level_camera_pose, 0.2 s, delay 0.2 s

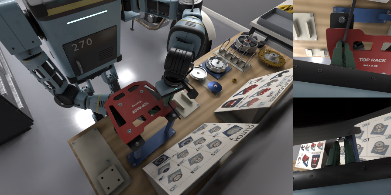R 104 607 345, 84 -41 -35, -38 0 -92, 11. L 108 517 344, 0 100 -1, -88 -1 -47, 4. Base. Camera 771, 4 82 57, 100 -5 0
R526652336584459465462500408011 L527629336500600499412499453004 B500500500

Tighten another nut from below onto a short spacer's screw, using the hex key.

R526652336584459465462500408000 L527629336500600499410500543000
